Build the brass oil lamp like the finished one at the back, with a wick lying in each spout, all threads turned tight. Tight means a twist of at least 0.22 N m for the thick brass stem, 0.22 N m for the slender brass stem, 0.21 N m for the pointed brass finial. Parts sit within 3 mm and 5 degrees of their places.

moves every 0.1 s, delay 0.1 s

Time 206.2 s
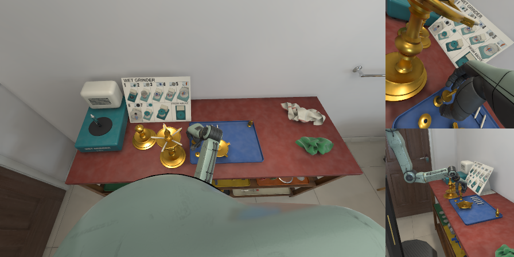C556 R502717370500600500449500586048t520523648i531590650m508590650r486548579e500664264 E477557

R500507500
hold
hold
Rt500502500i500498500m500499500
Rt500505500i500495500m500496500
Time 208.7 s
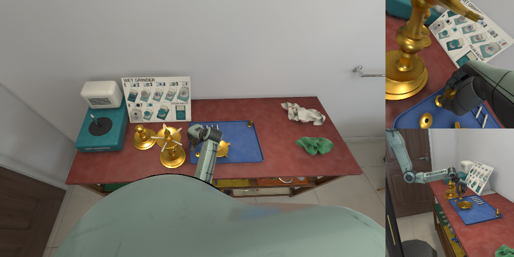C556 R502717370500600500449500586018t520537648i531573650m508575650r487548574e500664263 E477557

R498475503500494500500t501508498r500501497
R497469507499491500500t501510498i499495499m499495498r500501497
R494464512499488500500t501511497i499494499m499494498r500501497
R489459518500484500500
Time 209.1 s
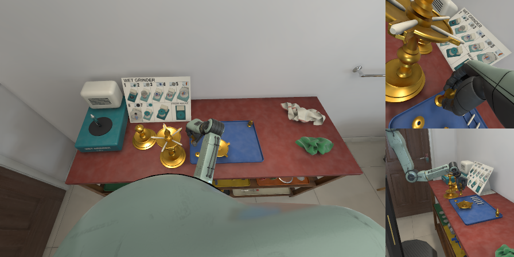C556 R501705372500600500440500580017t520537648i531573650m508574650r486549570e501663268 E477557

R485457524500482500500r500501498
R482459528499482500500r500502499
R480461530499481501500
R477464530500481501500
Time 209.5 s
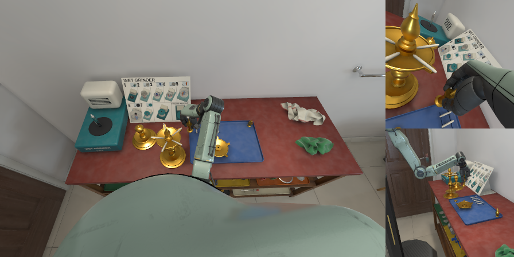C556 R493685384500600500418501557017t520537648i531573650m508574650r486552568e505654291 E477557

R476466529500482500500
R474468526500482500500
R472470524500482501500
R469472521500482501500
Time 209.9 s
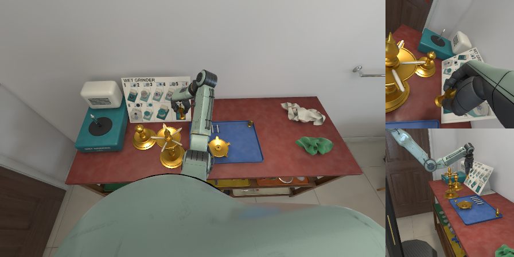C556 R483673395501600500406501535017t520537648i531573650m508574650r486552568e504645306 E477557

R466474517500482500500
R463478511500482500500
R461482505501482501500
R460487498501482501500
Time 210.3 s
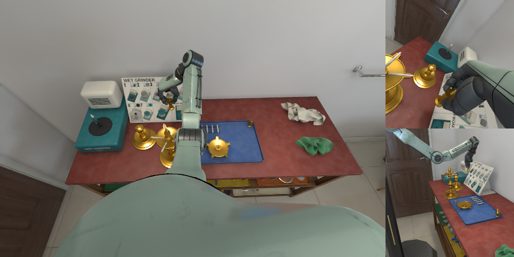C556 R467663402501600499400501508017t520537648i531573650m508574650r486552568e498631321 E477557

R460493493500482500500
R461498488500482500500
R462503484500482500500
R464506483500482501500
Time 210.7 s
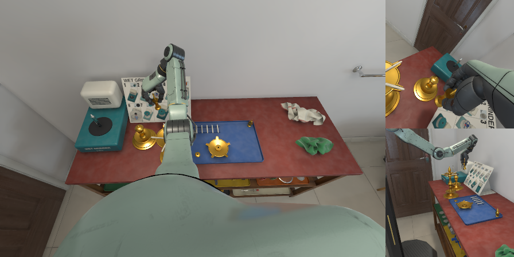C556 R450661398501600500402501479017t520537648i531573650m508574650r486552568e488625327 E477557

R466508482500482501500
R468511481500482500500
R469514481500482500500
R472515482500483500500
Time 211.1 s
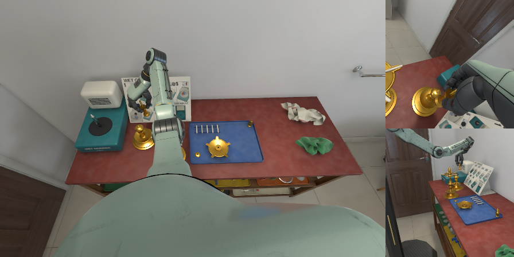C556 R433666389500600500414500450017t520537648i531573650m508574650r486552568e476623326 E477557

R475516484500484500500
R480515488500486500500
R485514493500489500500
R489512496500492501500
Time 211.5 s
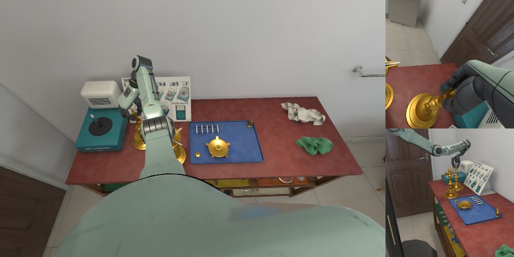C556 R424674383501600500427501432017t520537648i531573650m508574650r486552568e469620326 E477557

R493508498500494501500
R497504499
hold
R501499500500500500500
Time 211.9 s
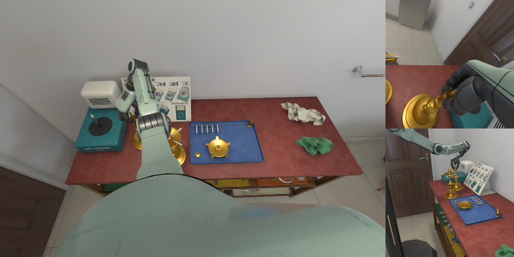C556 R422676383500600500430500428017t520537648i531573650m508574650r486552568e467617327 E477557

hold
hold
R500504503
R500509504
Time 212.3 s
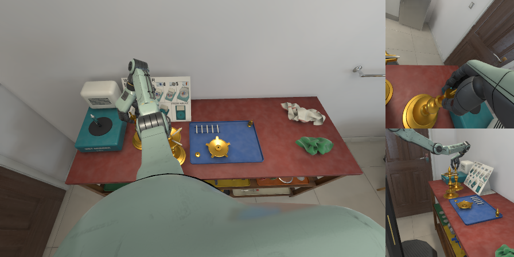C556 R422677383500600500431500428017t520537648i531573650m508574650r486552568e467617327 E477557

R500509503
R500508500
R500507499
R500508499
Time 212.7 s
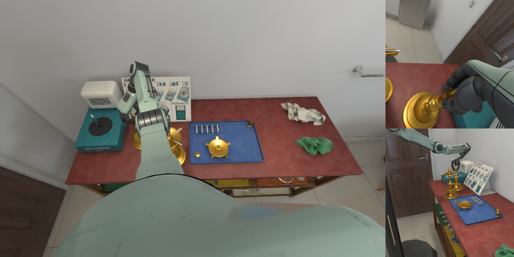C556 R422681384500600500430500428017t520537648i531573650m508574650r486552568e467615329 E477557

hold
R500505500
hold
hold
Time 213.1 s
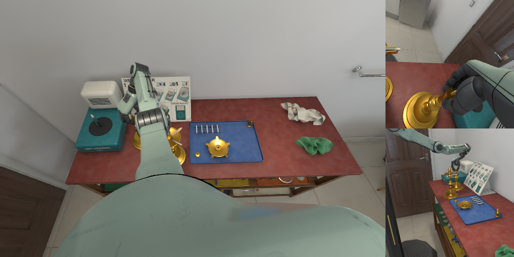C556 R421682385500600500430500428016t520537648i531572650m508574649r486552568e467614329 E477557

R500499499
R501494498
hold
Rt500510498i498494498
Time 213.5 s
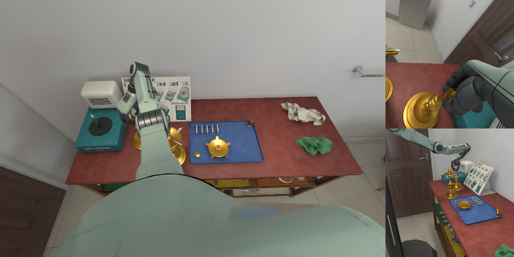C556 R422680384500600500430500428016t520537648i531572650m508574650r486552568e467615328 E477557

R500501499
R500502500
R500505500
R500506500
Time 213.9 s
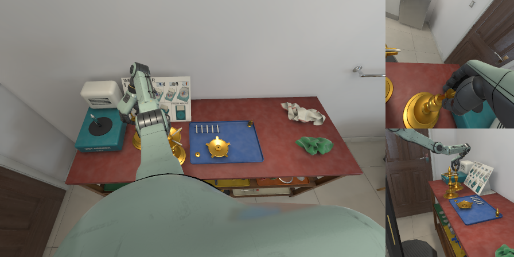C556 R422681384500600500431500428016t519537649i531572650m507574650r486552568e467615329 E477557

hold
hold
R500502500t500510498m501493498
hold
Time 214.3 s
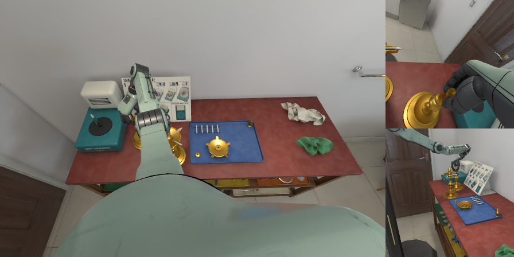C556 R422683384500600500430500428012t520540648i530569649m508573649r486552568e467615329 E477557

R500499500
R500495500
R500491501
R499495502
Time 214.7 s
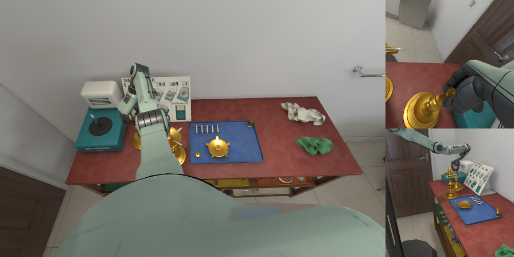C556 R422682384500600500430500428011t519540648i530569649m509572650r486552568e467615329 E477557

R499501502
R499503502
R500502501
R500504500
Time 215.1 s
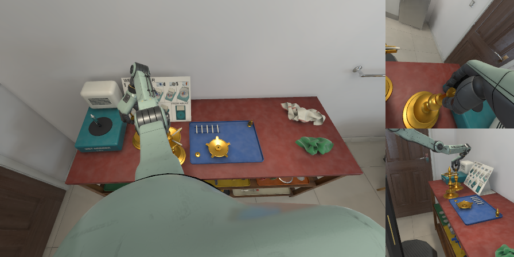C556 R421682385500600500430500428011t519540648i530569649m509572650r486552568e467613330 E477557

R500507500
R500504500
hold
hold
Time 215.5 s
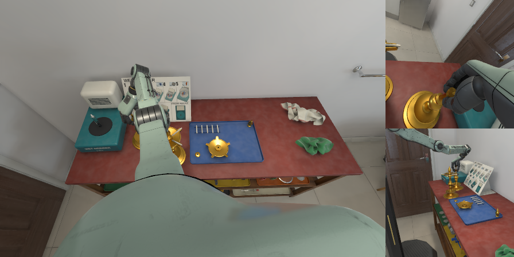C556 R422684385500600500431500428011t520540648i530569649m509572650r486552568e466612330 E477557

hold
R500500499
R502500498
R503500498
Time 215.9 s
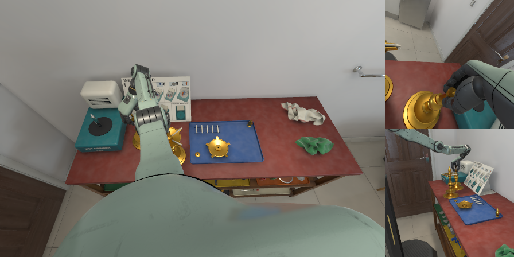C556 R422684384500600500430500428011t520540648i530569649m509572650r486552568e467613330 E477557

R502500498
hold
hold
R500499500500509500500t500511496i500496499m499494497
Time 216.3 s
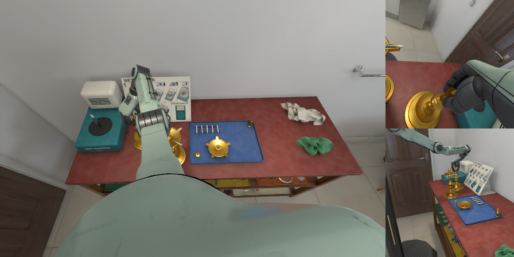C556 R422684384500600500430500428011t520540649i530569649m509571649r486552568e467615329 E477557

R500499500500518500500t500513496i500495499
R500499500500524500500t500514496i499493499m499492497
R499499500500527500500
R499499500500529500500i499494498
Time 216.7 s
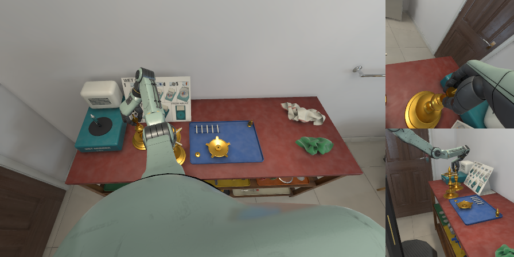C556 R423685384500600500413500451010t519541648i531569650m508571649r486552568e471625323 E477557

R500499500500532500500
R500499500501534500500
R500499500501535500500
R499499500500536500500
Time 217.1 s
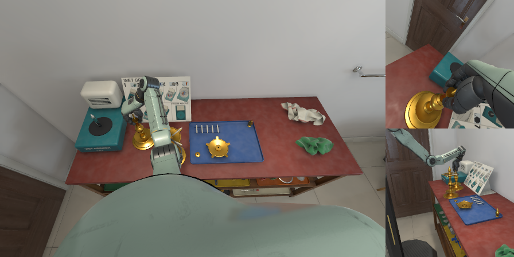C556 R423685384500600500400500506010t519540648i531569650m508571649r486552568e477643306 E477557

R499499501500537500500
R500499501501537500500
R500499501501537500500
R500499501500536500500
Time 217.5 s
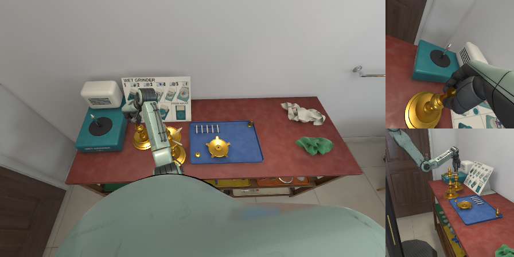C556 R423685384500600500419500559010t519540649i531568650m508570649r486552568e478652293 E477557

R500499501500535500500
R500499501500535499500
R500499501500534499500
R501499501500534500500t502514495
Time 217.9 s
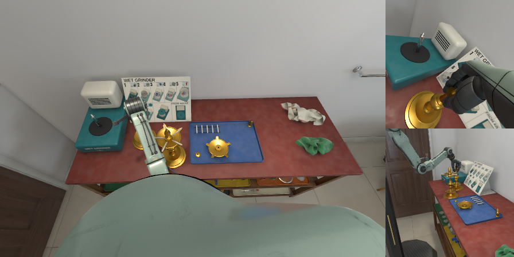C556 R422685384500600500455500589010t519540649i531568650m508570649r486552568e476655286 E477557

R501499501500534500500
R501499501500535499500
R501499501500536499500
R501499501500536499500
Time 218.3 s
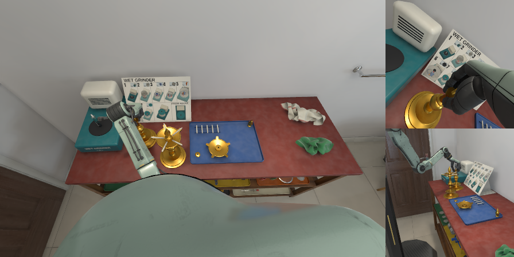C556 R422685384499600500506500600010t520540648i531568650m508570649r486552568e471655284 E477557

R501498501499537499500
R501499501499537500500
R501499501499537500500
R501498500499537499500
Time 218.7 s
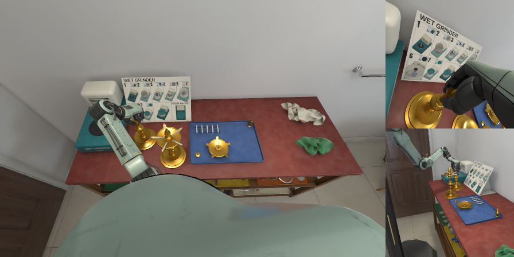C556 R422685384499600501558500581010t520540648i531568649m508569649r486552568e462649289 E477557

R501498500499537499500
R502498500499535500500
R502498500499523500500
hold
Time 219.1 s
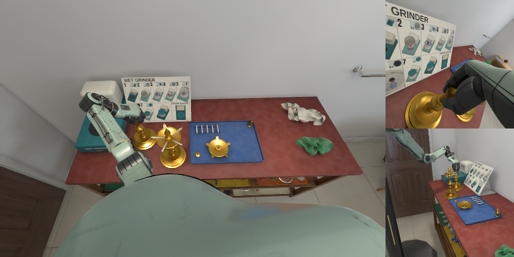C556 R422685384500600501591500541010t519540648i531568649m508569649r486552568e451638299 E477557

hold
hold
R502499499499499500500t501508498i499498499m500497498
R502499499499496500500t500501500i500499500m500499500
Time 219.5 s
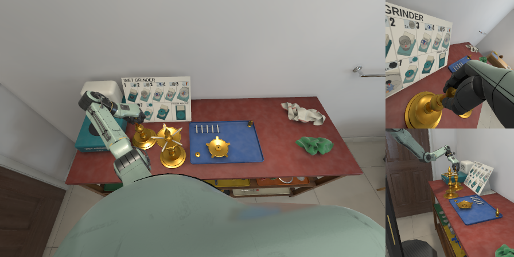C556 R422685384500600501592499539010t519540648i531568649m508569649r486552568e450636301 E477557

R502498499499492500500t500499500i500501500m500501500
R501498499499486500500
R501499499499477500500t499500500i500501500m500501500
R501499499499469500500i500501500m500501500
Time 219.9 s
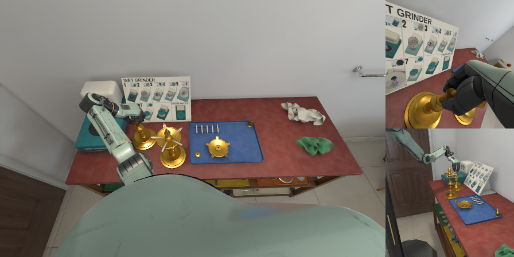C556 R422685384500600501584500554014t520536649i531569650m508571649r486552568e452639298 E477557

R501499499499466500500t499497500i500505500m500505500
R501500499500465500500t499493499i500511500m500511500r500498505
R501500499500465500500t500492499i500513500m500511500r500499506
R500501499499465500500t500495499i500508500m500506500r500499506
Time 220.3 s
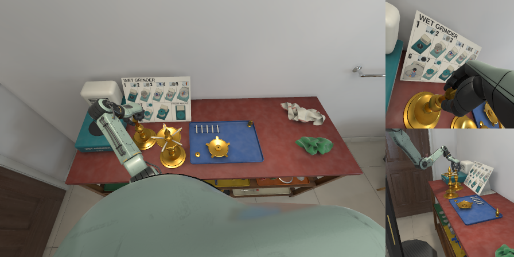C556 R422684384500600500547500588026t519532649i531577650m508578649r487551570e461649290 E477557

R500501499499465501500t501500500i500502500m500501500r500499506
R500501499500465501500t500503500r500498505
R501500499500466501500r500498505
R501500500500466501500
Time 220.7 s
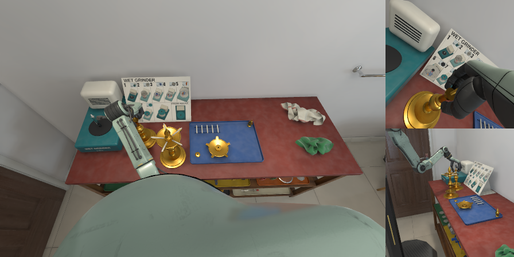C556 R422684384501600500495500600032t519530648i531581650m508582649r487549577e470654285 E477557

R500501500499465501500
R500501500499465500500
R500500500500465501500
R500500499499465501500
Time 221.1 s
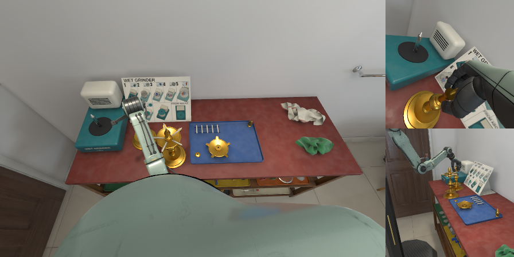C556 R422684384501600501440500580031t519531648i531581650m508581649r487548580e477654288 E477557

R500500499499465500500
R500500500499465501500
R501500500499466501500
R500500500499466500500
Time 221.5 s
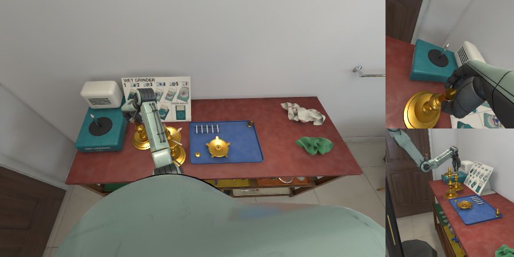C556 R422684384500600501410500544031t519531648i531581650m508581649r487548580e478651295 E477557

R500500499498465500500
R500499499499465500500
R501499500499466500500
R500499500499466500500
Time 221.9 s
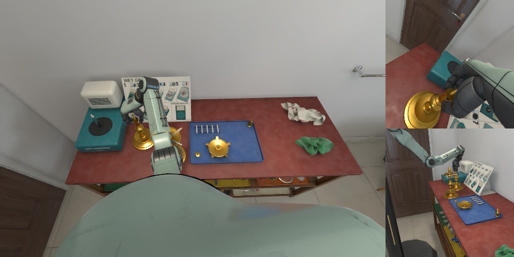C556 R422683384500600501400500492031t519531648i531581650m508581649r487548580e477642308 E477557

R500498500499467500500
R500499500499469500500
R500499500500479500500
hold
